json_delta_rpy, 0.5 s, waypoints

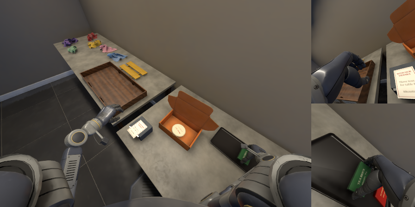R 257 -552 833, 0 0 -100, 71 -71 0, 96, tips 15 -11 123, 21 100 126, 4 100 125, -13 99 122, -27 92 108. L 437 212 1004, 51 -24 -83, -74 37 -56, 30, tips 15 -24 125, 21 -69 125, 4 -69 125, -13 -70 122, -28 -72 109. Base. Head 0 52. Camera 107 -1 1526, 62 0 -78, 0 -100 0

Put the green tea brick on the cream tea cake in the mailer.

{"right": {"position": {"x": 5.2, "y": 70.8, "z": 50.7}, "rotation": {"roll": 4.4, "pitch": 0.8, "yaw": 14.1}, "grip": 0.85, "thumb": {"thumb_x": -2.0, "thumb_y": 23.0, "thumb_z": 4.0}, "index": {"index_x": -0.1, "index_y": -10.1, "index_z": 2.0}, "middle": {"middle_x": 0.6, "middle_y": -8.0, "middle_z": 0.3}, "ring": {"ring_x": 0.2, "ring_y": -4.5, "ring_z": 0.8}, "little": {"little_x": -1.3, "little_y": 3.7, "little_z": -1.5}}, "left": {"position": {"x": 0.6, "y": 0.6, "z": -0.4}, "rotation": {"roll": -0.1, "pitch": 0.0, "yaw": 0.0}, "grip": 0.32, "thumb": {"thumb_x": -0.1, "thumb_y": 0.2, "thumb_z": 0.0}, "index": {"index_x": 0.0, "index_y": -0.7, "index_z": 0.0}, "middle": {"middle_x": 0.0, "middle_y": -0.2, "middle_z": 0.1}, "little": {"little_x": 0.0, "little_y": -0.2, "little_z": 0.0}}, "base": {"forward": 0.1, "left": 0.0, "turn_left": 0.0}}
